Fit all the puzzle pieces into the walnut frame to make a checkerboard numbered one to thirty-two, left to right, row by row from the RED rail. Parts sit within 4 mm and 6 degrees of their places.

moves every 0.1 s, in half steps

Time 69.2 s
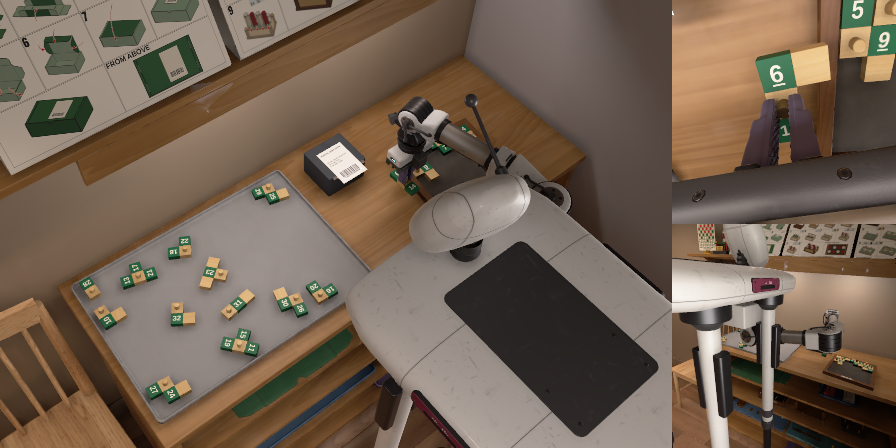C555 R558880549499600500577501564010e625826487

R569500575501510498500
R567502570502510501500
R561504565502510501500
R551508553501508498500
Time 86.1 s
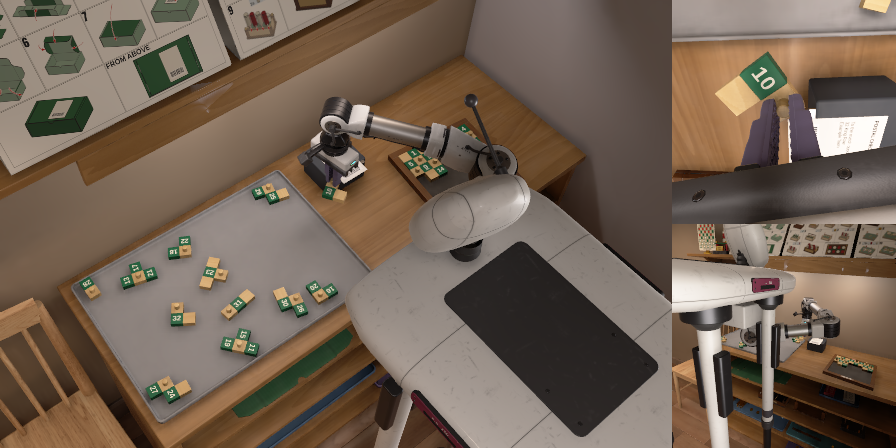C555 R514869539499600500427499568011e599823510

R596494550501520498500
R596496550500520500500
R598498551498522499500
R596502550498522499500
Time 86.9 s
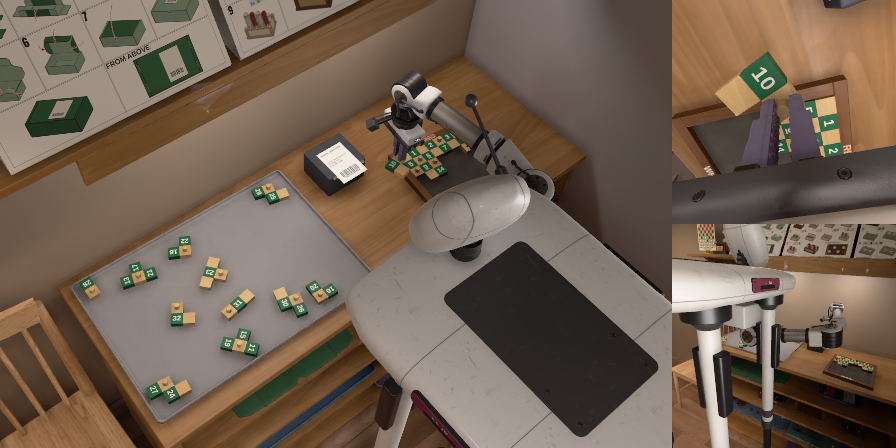C555 R554871560499600500449500586011e618826496

R598520551501522498500
R596522550501522498500
R596524550501520498500
R591524547502520501500
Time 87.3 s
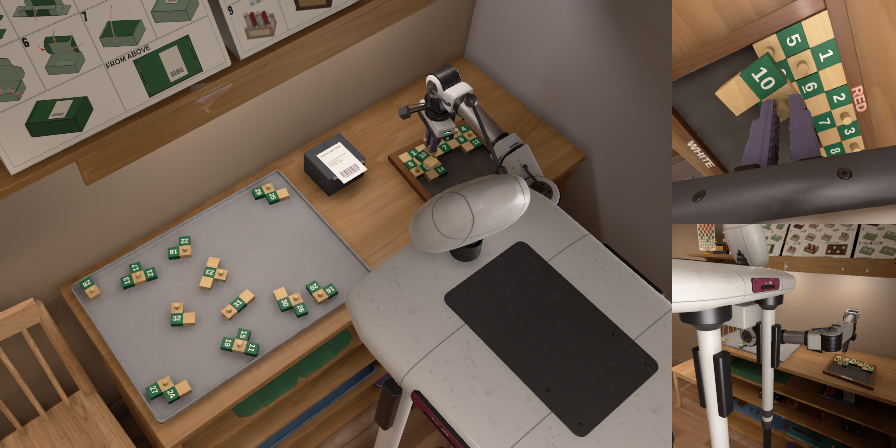C555 R577876572500600500466500594011e621828493

R581524543502520501500
R568522535501518498500
R551522527501516498500
R533522519501510498500
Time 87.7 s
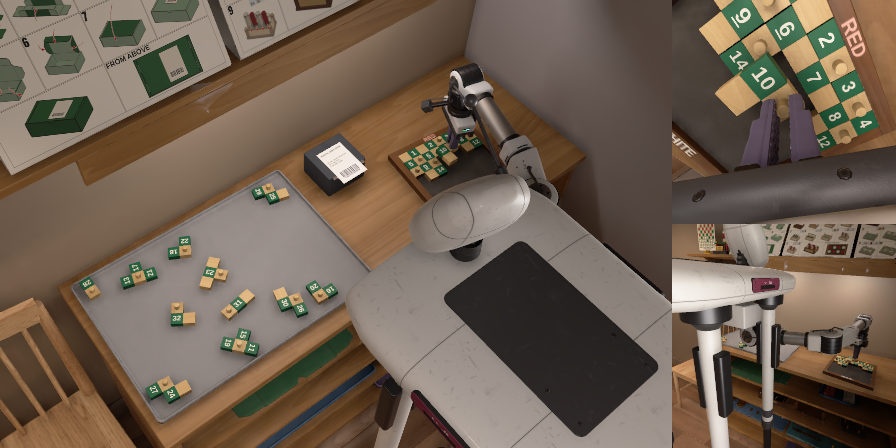C555 R591881580500600500478500598011e621831493

R517520510
R507512503500502500500
hold
hold
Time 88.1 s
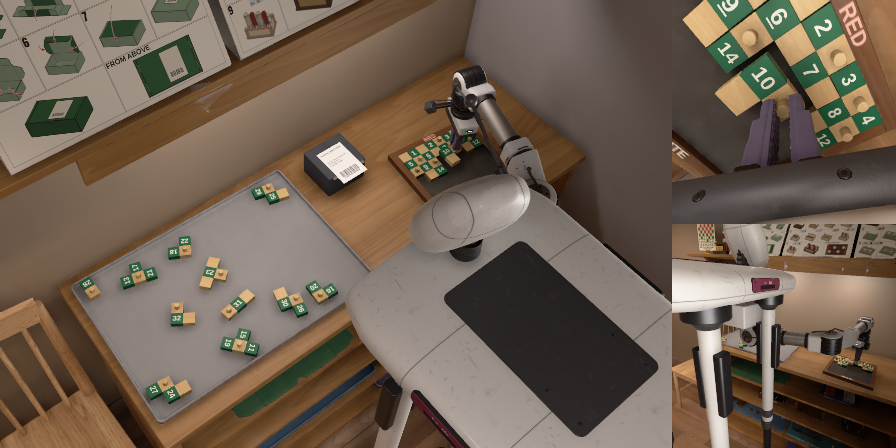C555 R593883580500600500479500598011e621832494

hold
hold
hold
R497500501
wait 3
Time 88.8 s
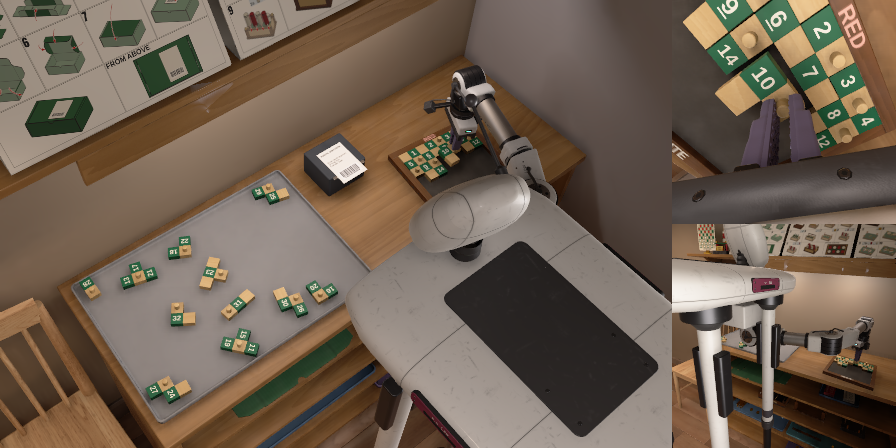C555 R592883581500600500479500598011e620832494

R500512500500504500500
R500522500500508500500
R502524501
R502520501
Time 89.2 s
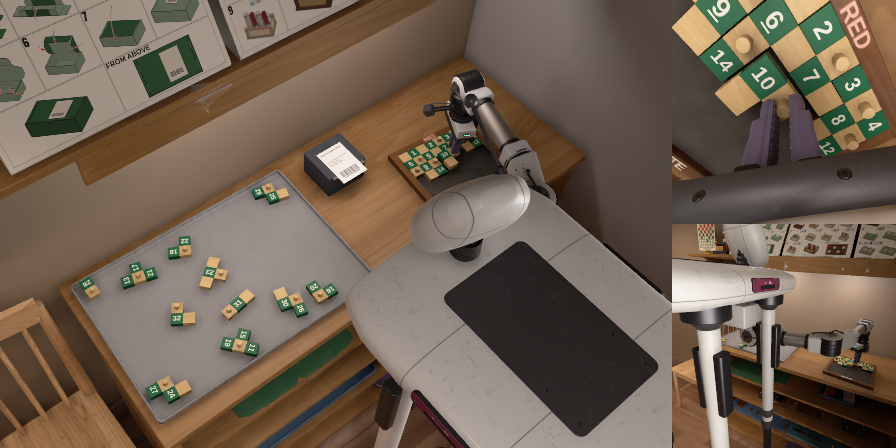C555 R592887581500600500483500599011e621834494

R500518500
R496516500
R496514500
R497512501
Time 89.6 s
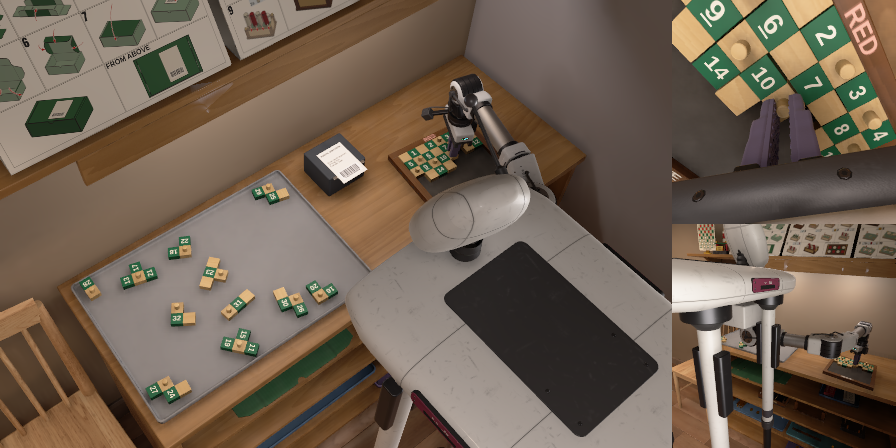C555 R592891581500600500483500599011e621835494

R498508499e500510500
Re503510499
hold
hold
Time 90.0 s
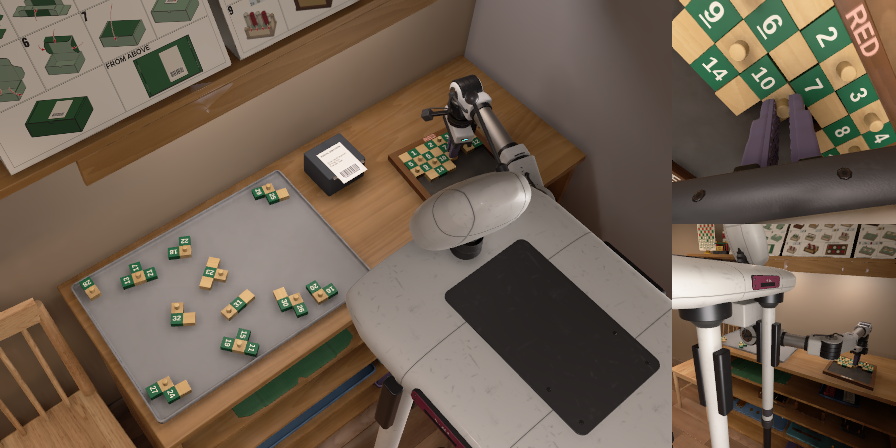C555 R592891581500600500483500599011e621837494

R501502503
R501500503500502500520
hold
hold
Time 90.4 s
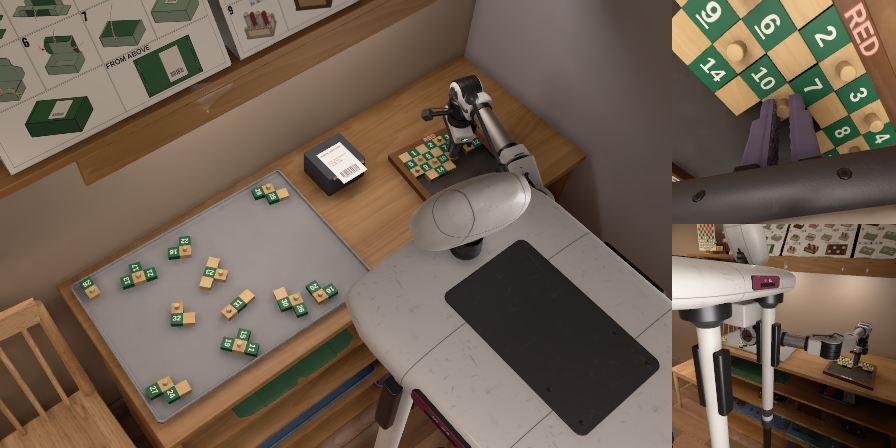C555 R592892581500600500484500599013e621837494

hold
hold
hold
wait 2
R500484500
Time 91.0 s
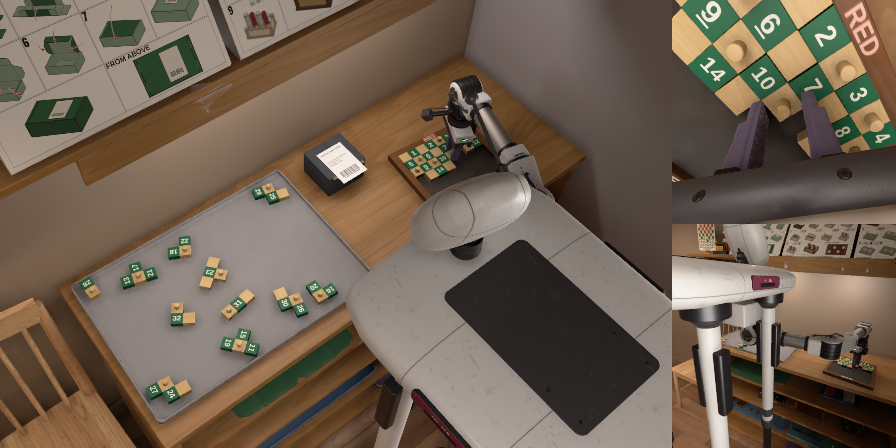C555 R592891581500600500484500599031e621837494

R496470498500498500500
R484464493500494500500
R465466484500490500500
R444468473500486500500
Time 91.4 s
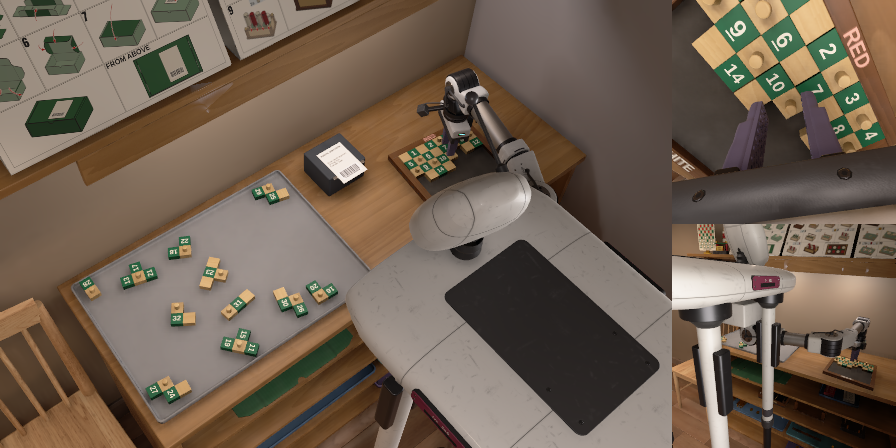C555 R586884578500600500478500598031e621833494

R427468463500484500500
R414470457500482500500
R407472454500480500500
R402474454500480500500
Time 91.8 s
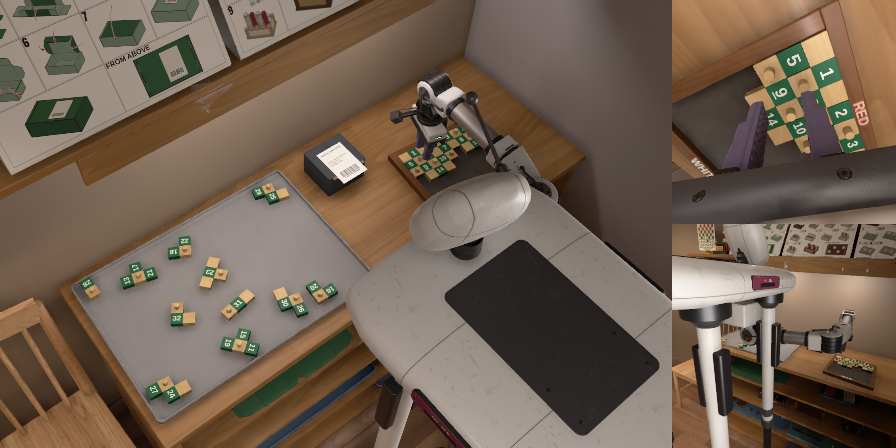C555 R568877569500600501465499594031e620830494

R402476454500480500500
R405480453497480501500
R405484453497482501500
R405488453499482502500
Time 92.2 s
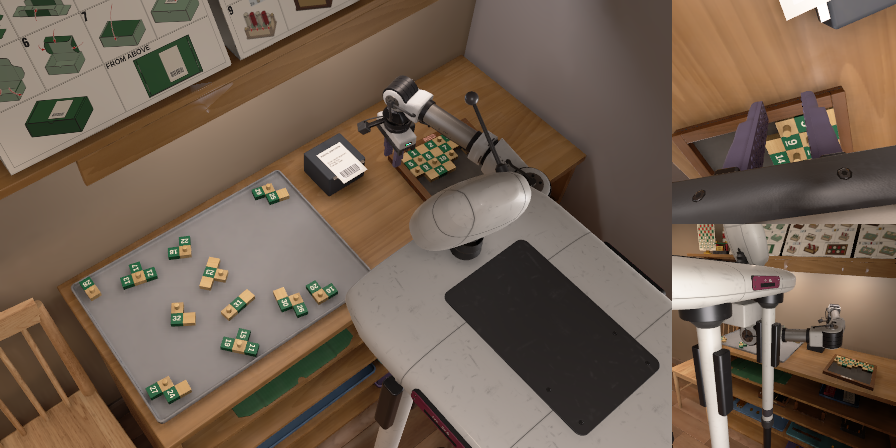C555 R547873558500600500452500588031e616827498

R403492452500480500500
R405494453500480500500e460502535
R404498455499480502500e455502537
R404500455499482502500e451498537
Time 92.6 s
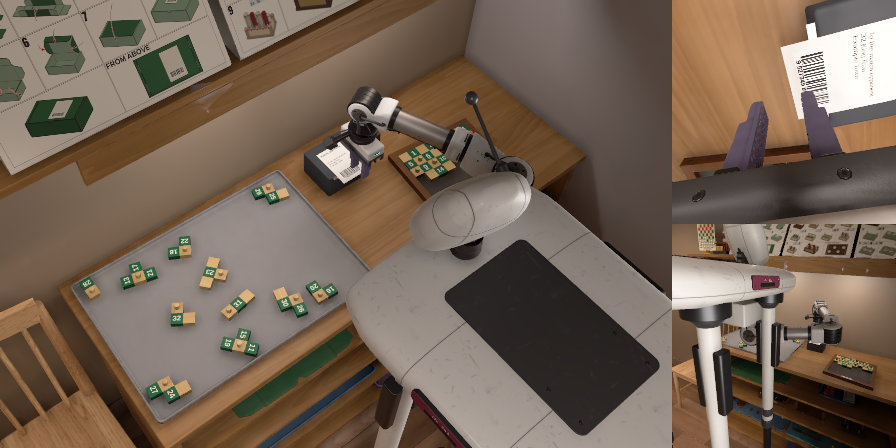C555 R528872549500600501441500580031e608826505

R405502453500482500500
R405504453500480500500
R405506453500480500500
R405508453499480502500
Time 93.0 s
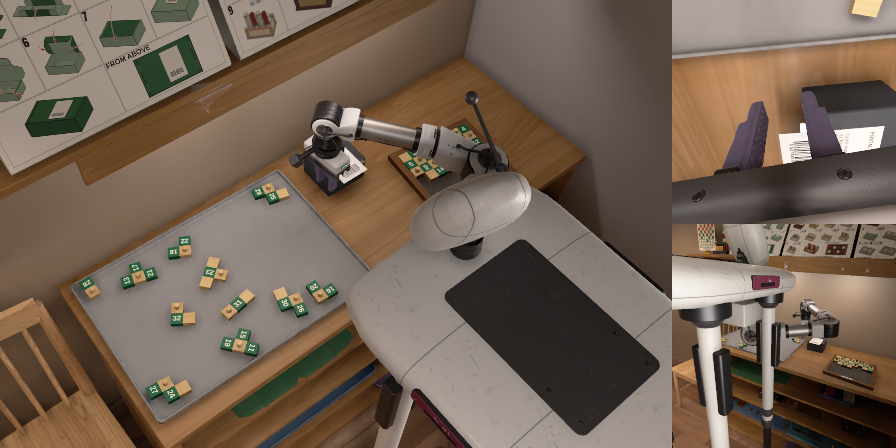C555 R508873539500600501430500571031e595825513

R405512453499482502500
R404514455500482500500
R404514455500480500500
R405512453499480502500
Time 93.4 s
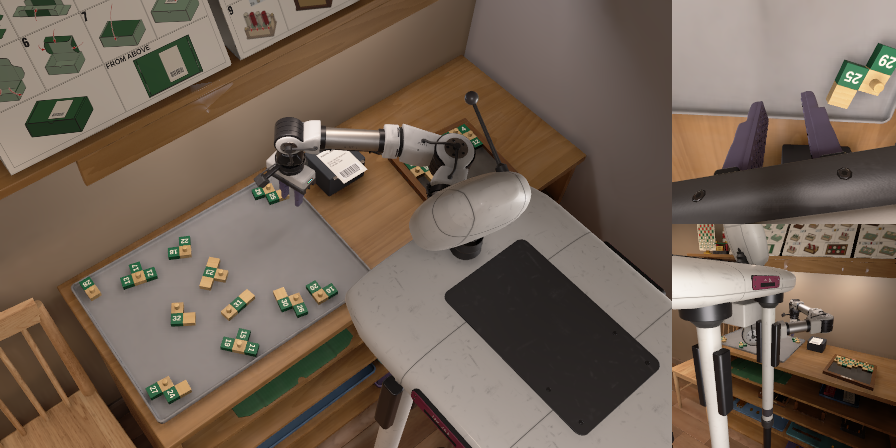C555 R484876527500600500419500558031e577825520

R405512453499482502500
R404512455500482500500
R404512455500480500500
R405510453500480500500
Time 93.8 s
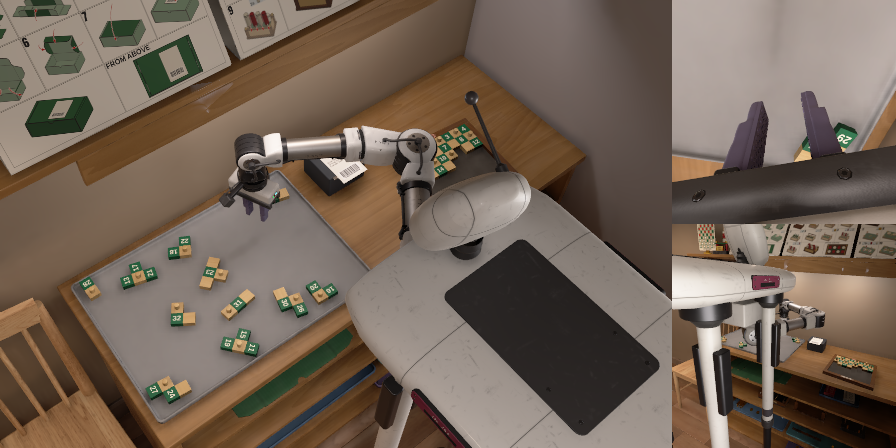C555 R463879516500600500411500546031e557825523

R405508453499480502500
R404506455499480502500
R404506455502482501500
R403506452502482501500e403510481
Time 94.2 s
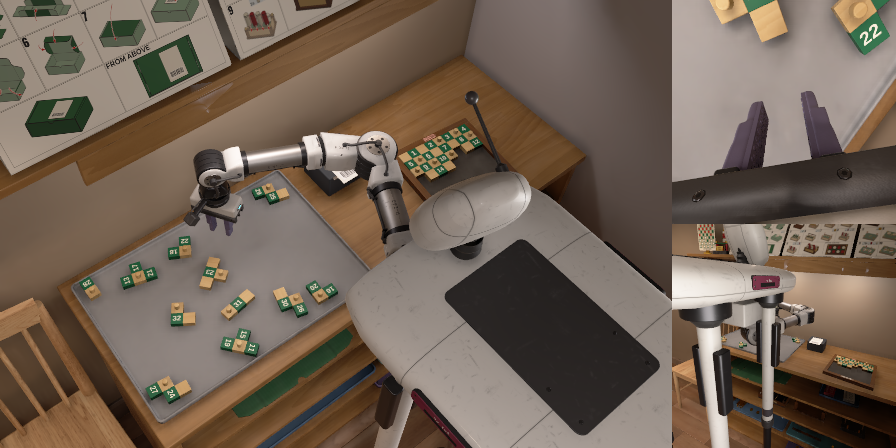C555 R445880507500600500406500535031e535826522

R403504452499480502500
R405504453499480502500
R404504455502482501500
R404504455502482501500
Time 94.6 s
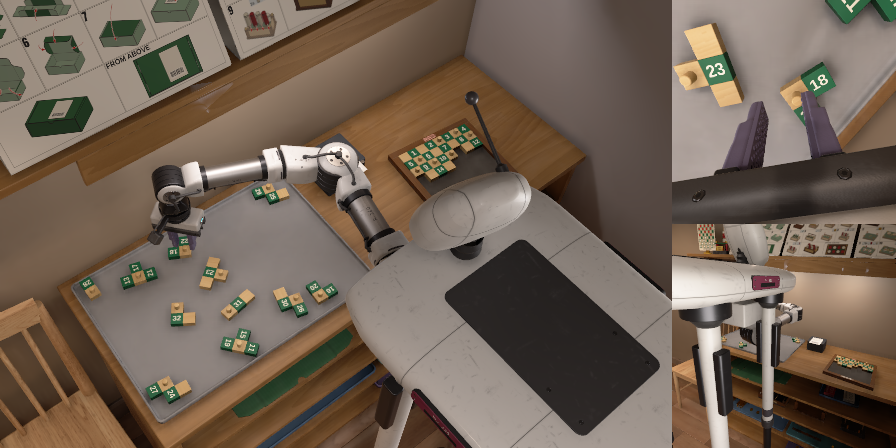C555 R422881495500600500402500519031e514828514

R404504455499480502500
R410506457499480502500
R419508461502482501500
R433512468502484501500
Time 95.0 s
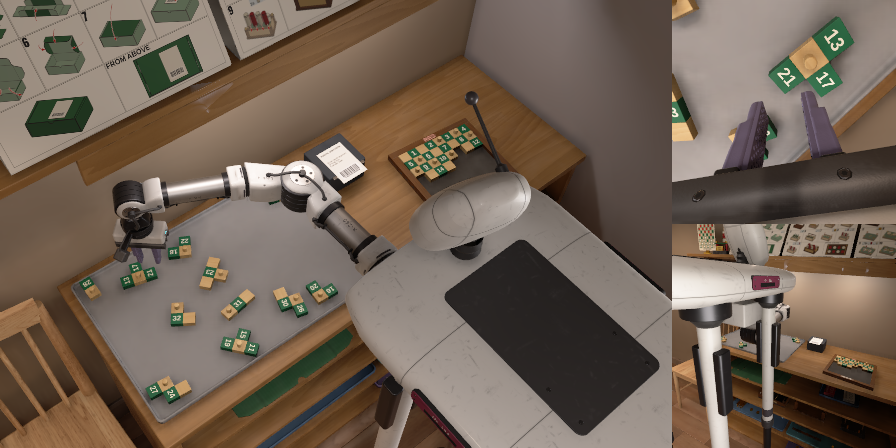C555 R403883486501600500400501505031e495829502

R448514474499486502500
R467516485499490502500
R482514492
R492508499
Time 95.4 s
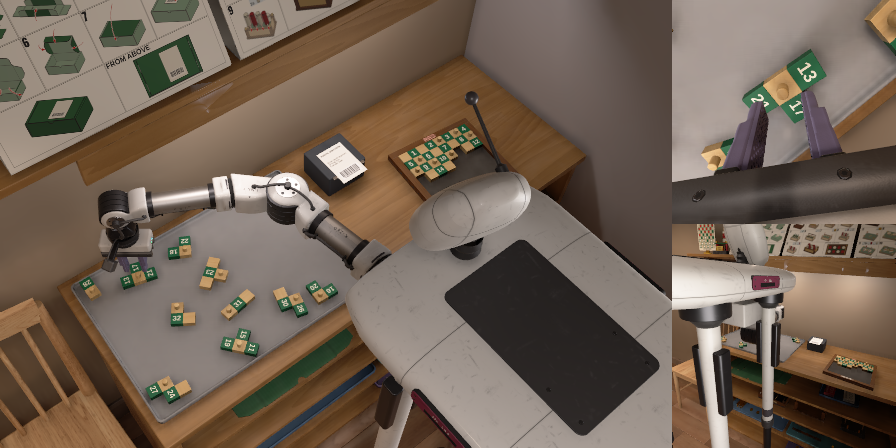C555 R397886483500600500400500499031e487831495

hold
hold
R500500500
R500502500
R502512496
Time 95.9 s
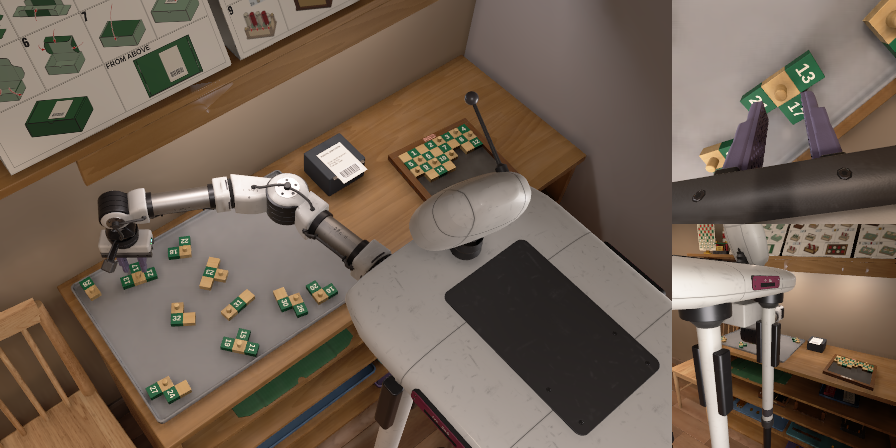C555 R397886483500600500400500499031e487831495

R505524494
R504528495
R501526498
R500514500
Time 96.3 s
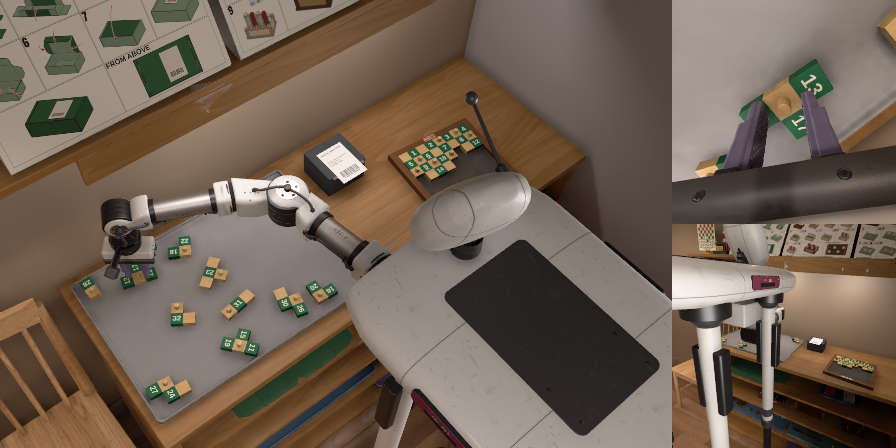C555 R397891482500600500400500499031e488833496

R500504500
hold
R500500500500498500469
hold
hold
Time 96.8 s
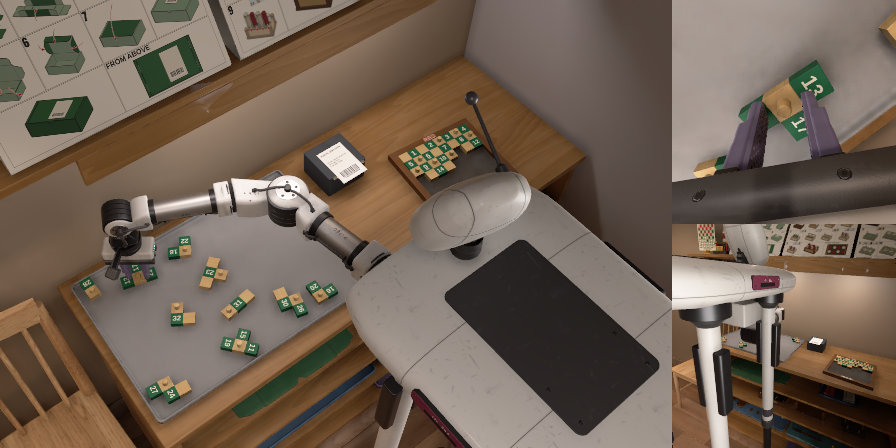C555 R397892482500600500400500498028e488834496

hold
hold
hold
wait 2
R500482500
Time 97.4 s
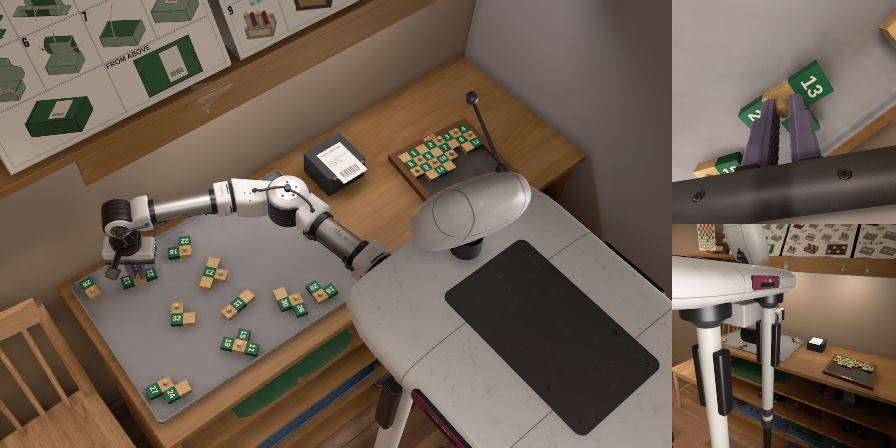C555 R397892482500600500400500498010e488834496

R500464500
R502456501500502500500
R508462501500504500500
R526468511500508500500
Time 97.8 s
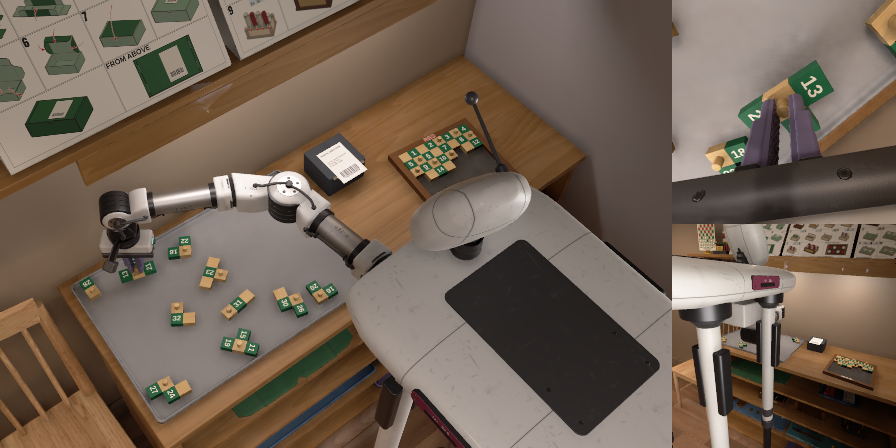C555 R398884482500600500400500500010e488830496

R546472519500512500500
R567478526500518500500
R585482531500520500500
R595486538499522497500
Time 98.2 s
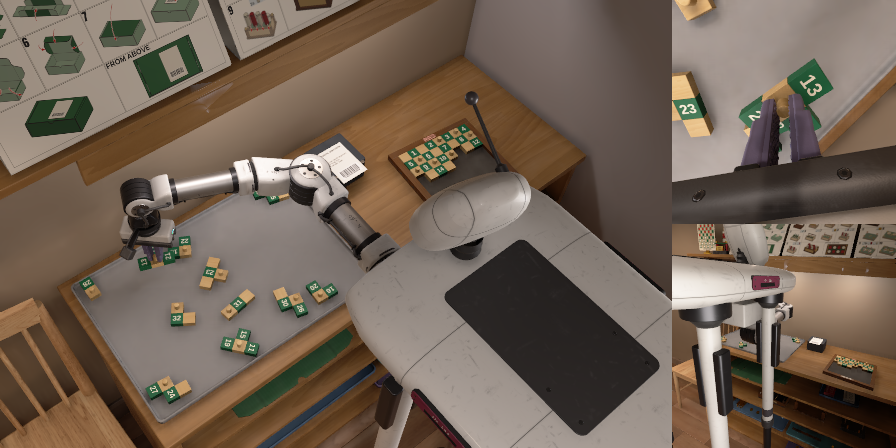C555 R412879487499600500401499512011e501826507

R602490541499522497500
R605492540498522499500
R605494539498522499500e603500544
R605494540499524497500e598504535
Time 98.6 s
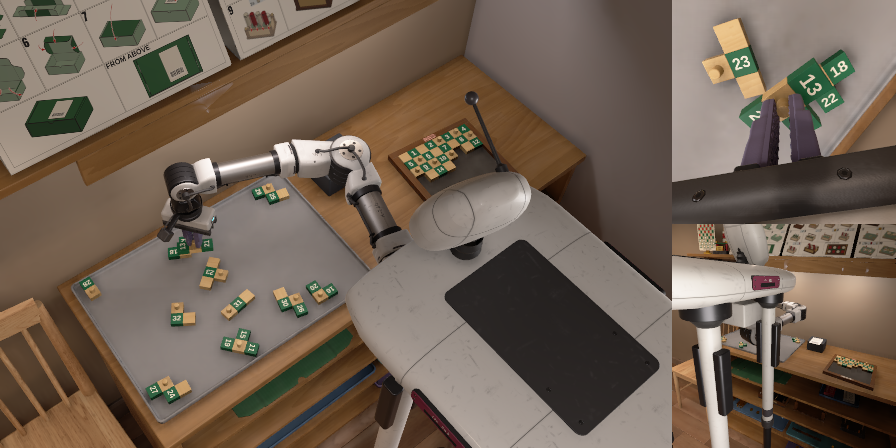C555 R434877496499600500404499528011e523825518

R603496540501524498500
R603496540501522498500
R605494540498522499500
R604492542498522499500
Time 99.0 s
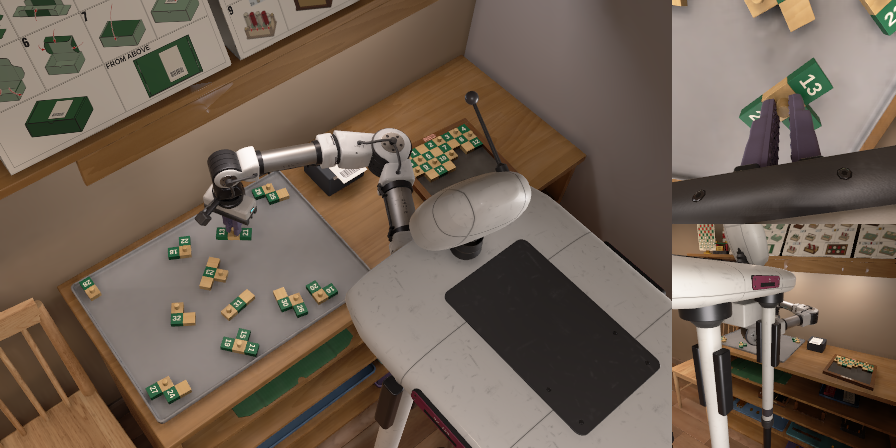C555 R456876505499600500410499544011e546825523

R604492542499522497500
R603492540499522497500
R603490540500522500500
R603486540500522500500
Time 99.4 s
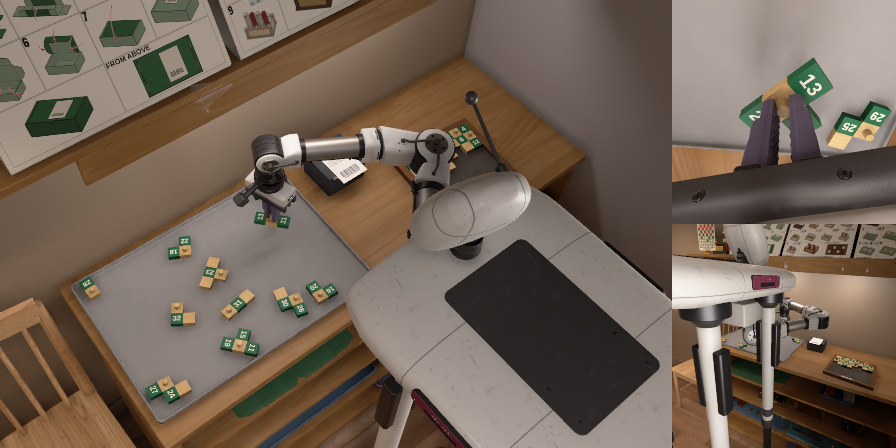C555 R478874515499600500419499559011e569824522

R603486540500522500500
R603486540501524498500
R603486540499524497500
R602486541498522499500
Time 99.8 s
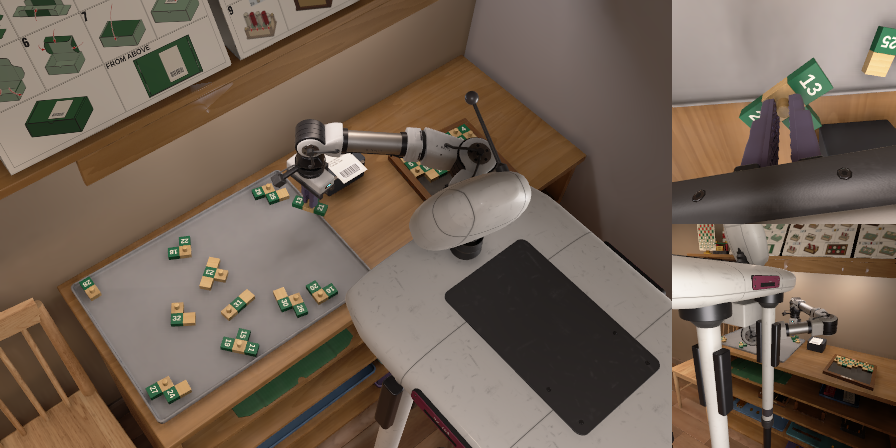C555 R501871524500600500431500572011e591823515

R602488541500522500500
R603492540501522498500
R603494540501522498500e570510451
R603498540500522500500e565510448
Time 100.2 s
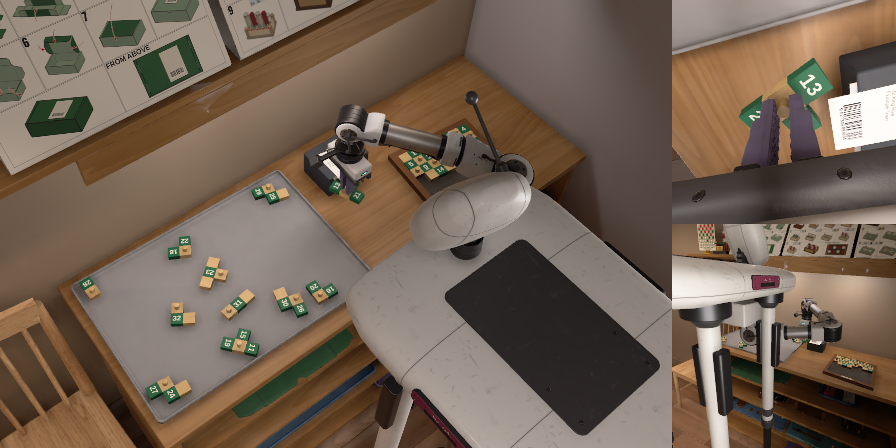C555 R523869533500600500443500582011e609825504

R600504541500522500500e562482440
R602510541500522500500e556476439
R603514540500522500500
R603520540500522500500
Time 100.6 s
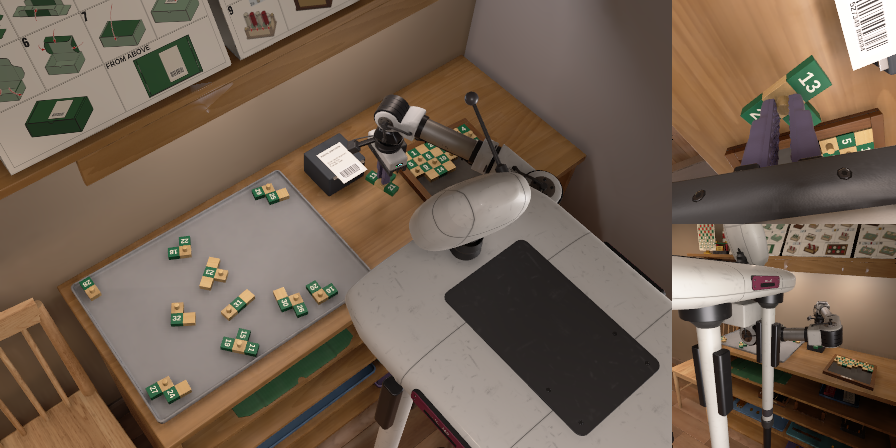C555 R545870542499600500458499591011e621823491

R601526539501522498500
R595526538501524498500
R587526535501522498500
R573528528501518498500
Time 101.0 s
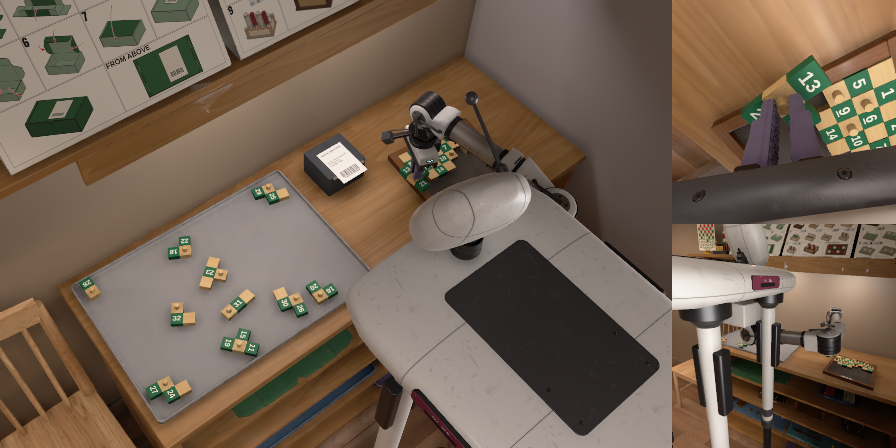C555 R564875549500600500472500596011e628827483

R556530523500516500500
R535530514500512500500
R518526508
R507516503501502498500
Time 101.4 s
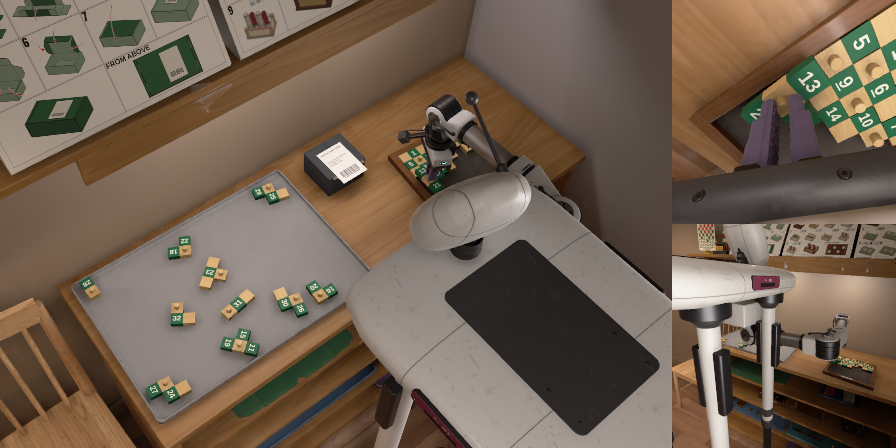C555 R575882554500600500482500598011e630830481

hold
hold
hold
R503496499502504496500
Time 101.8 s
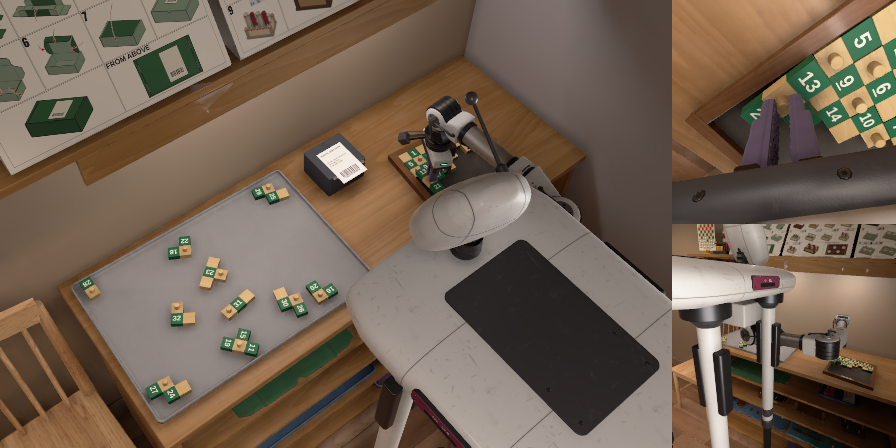C555 R575883554501600500483500599011e630830481

R503494499503508493500
R503494499502510490500
R501494498502510490500
hold
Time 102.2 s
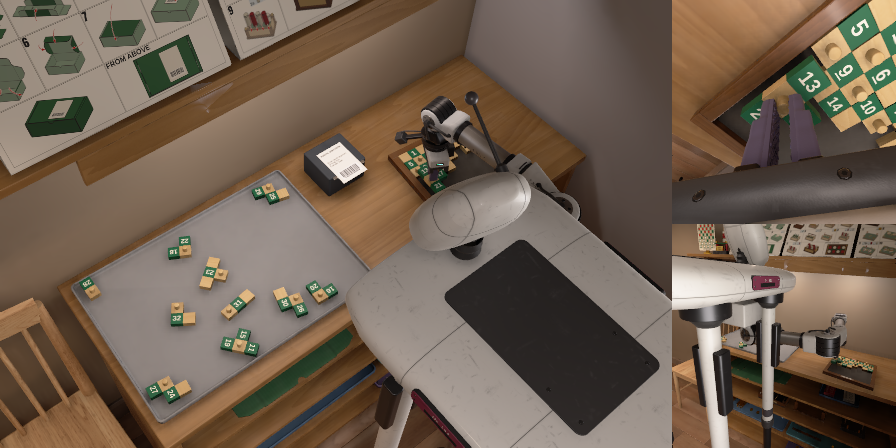C555 R576882554507600502490498599011e629827482

R500498500501502498500
hold
hold
R500512500
R500524500
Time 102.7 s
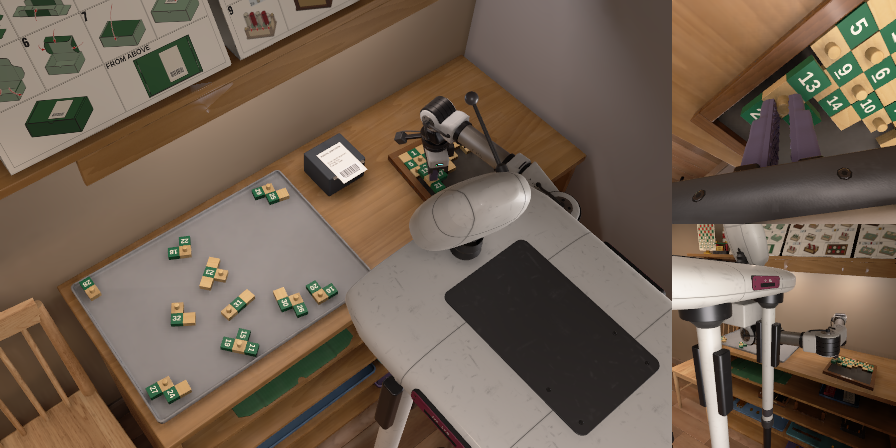C555 R576883554508600502490498600011e629827482

R500526500
R500520500
R500518500
R499518502
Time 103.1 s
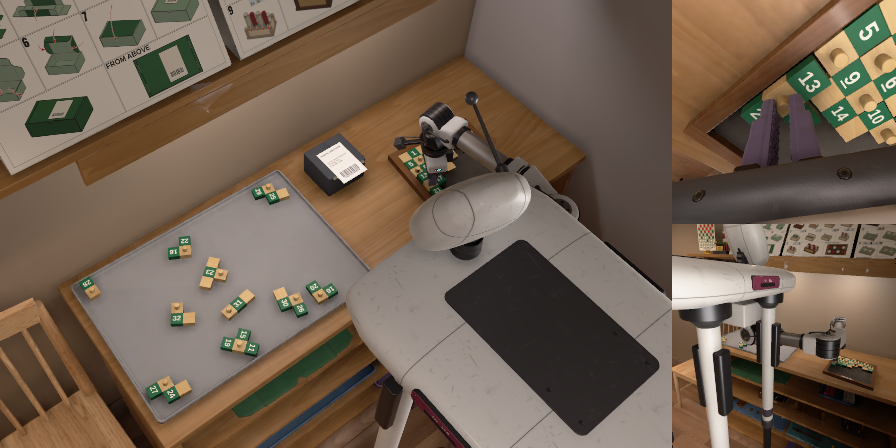C555 R576887554508600502490498599011e629829482

R497516501
R497512501
R499506502
hold
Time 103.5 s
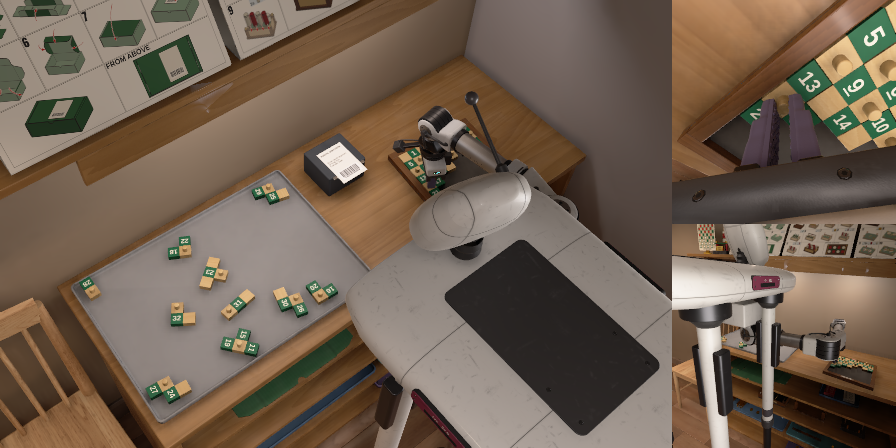C555 R575890554508600502490498600011e629831482

hold
R500500500500500500520
hold
hold
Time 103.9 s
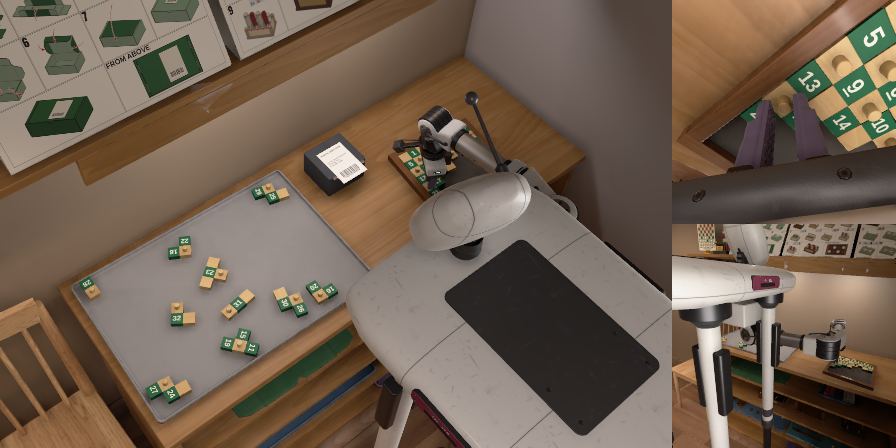C555 R575890554508600502490499599025e629831482

hold
hold
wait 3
R498488499
R495476496
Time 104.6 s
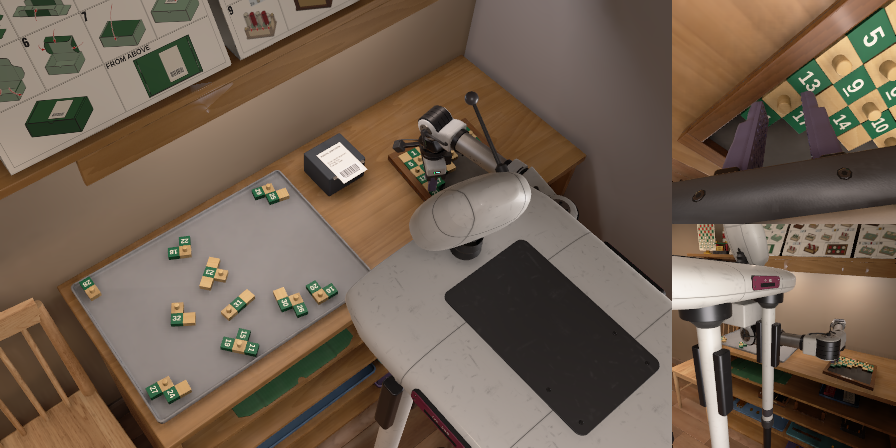C555 R575889554508600502490498600031e629830482

R486470487500496500500
R472470474500494500500
R451476458499490502500
R434482446499488502500e498500504
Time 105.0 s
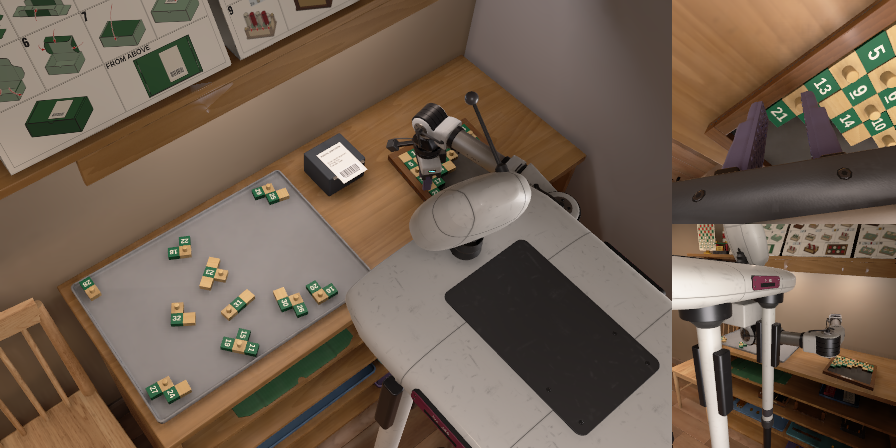C555 R569883548507600503486498599031e629827482

R423492437499488502500e492504512
R418498433499486502500e488498517
R415500431498486504500
R414500433498486504500
